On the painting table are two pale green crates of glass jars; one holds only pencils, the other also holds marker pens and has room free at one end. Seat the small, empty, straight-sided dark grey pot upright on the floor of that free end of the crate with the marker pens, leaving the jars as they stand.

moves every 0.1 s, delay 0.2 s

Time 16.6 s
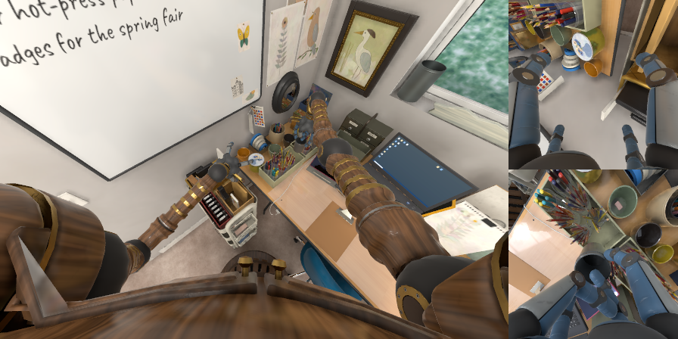C558 R576703439495600495575507565000t500534619i542500687m500504669r457499687e569612340 L470704396513571569510569428196t500610679i610500679m500390679r390500679e395661265

hold
Re501497503
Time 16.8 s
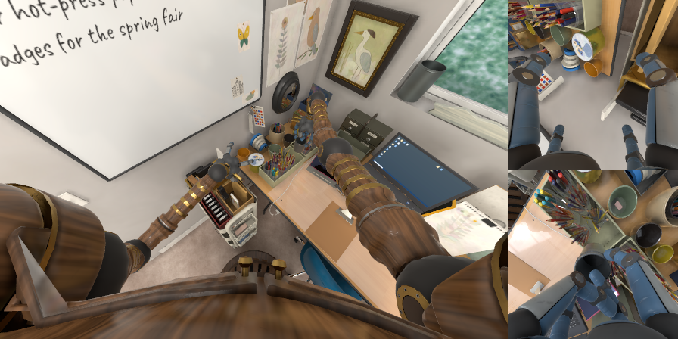C558 R576703439495600495575507565000t500533619i542500687m500504669r457499687e569612340 L470704396513571569510569428196t500610679i610500679m500390679r390500679e395661265

R500497496
Re500504502 L500498499e502508504
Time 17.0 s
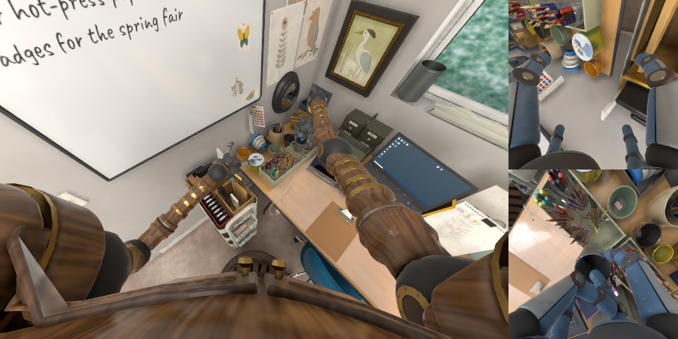C558 R576702439495600495575507565000t500534619i542500687m500504669r457499687e569612340 L470704396513571569510569428196t500610679i610500679m500390679r390500679e395661265

Re500506502 Le502510504
R500498497e500508502 Le502513504
